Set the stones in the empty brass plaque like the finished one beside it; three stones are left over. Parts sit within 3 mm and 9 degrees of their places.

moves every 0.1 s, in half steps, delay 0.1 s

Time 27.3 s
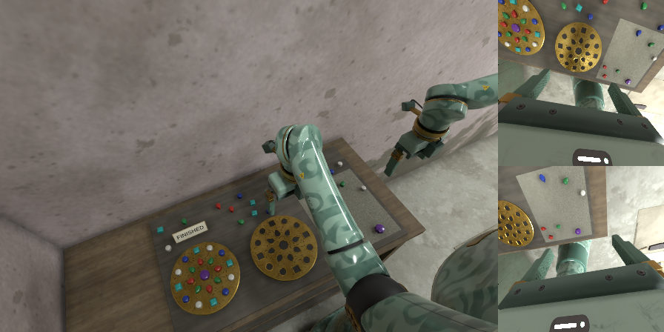C553 R599659365501600500590499544110e666577363 L516654336500600500590500544110e541615270

hold
B500503499
B500512498
L499500499 B501524496
B501535495
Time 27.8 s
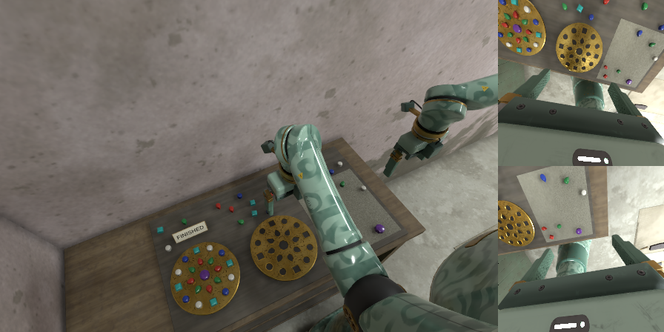C553 R596659363500600500590500544110e662577361 L514654335499600499590501543110e537615269

B501544493
B501549492
B502550492
B502548492
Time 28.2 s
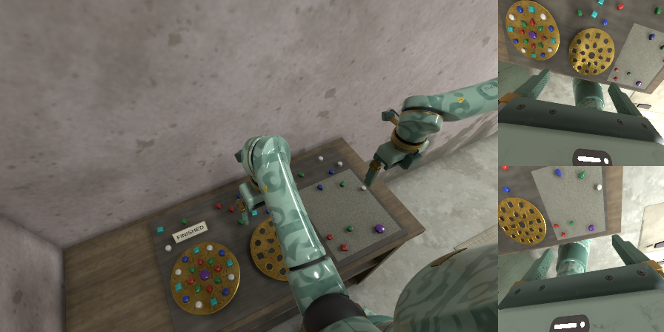C553 R582659356501600500591499542110e651577354 L498654329500600500591500542110e524615264

B501543493
B501535494
B501525496
B500513498
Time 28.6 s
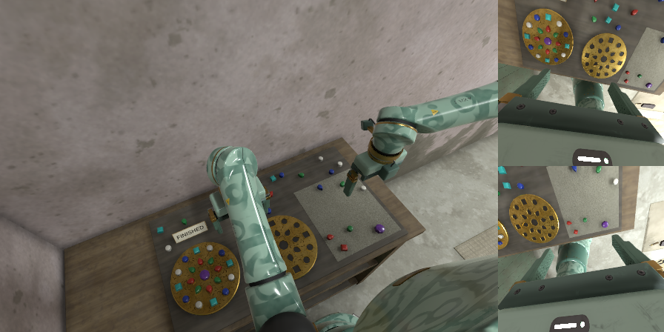C553 R567659349501600500592499540110e634577345 L483654324500600500592500540110e505615257

hold
hold
hold
R499498499
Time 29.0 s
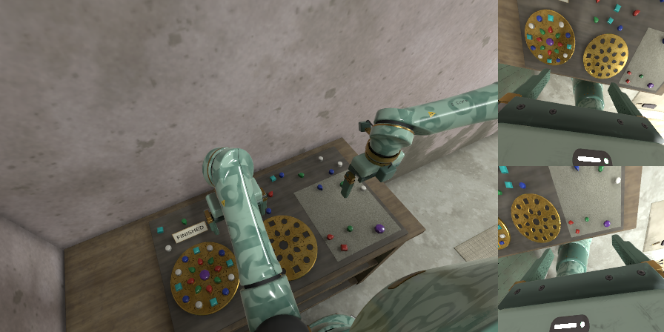C553 R567659349501600500592499540110e633577344 L484654324500600500592501540110e505615257

hold
hold
hold
hold
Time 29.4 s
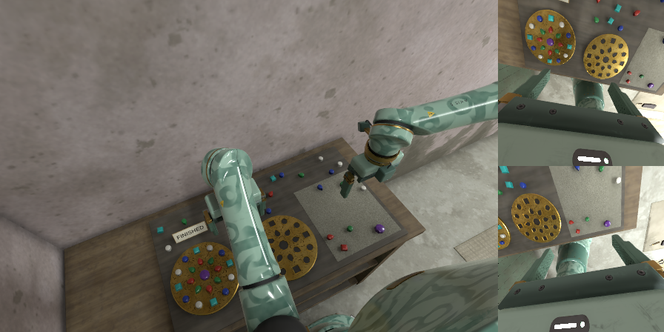C553 R567659349501600500592499540110e633577344 L483654324500600500592500540110e504615257

hold
hold
hold
R500500497
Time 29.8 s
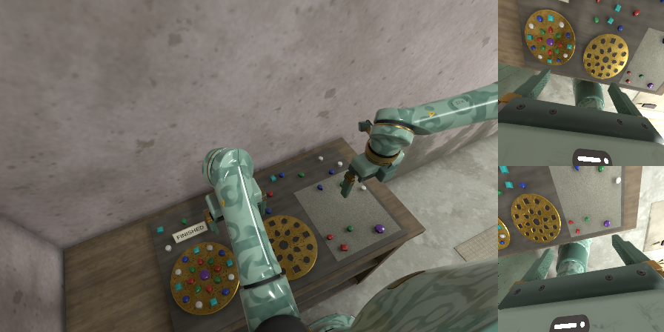C553 R567659349501600500592499540110e633577344 L483654324500600500592500540110e504615257

R497500494497502503500
R492500488493506504500
R486498483489508505500e499498501
R484498477486512508500e496494504
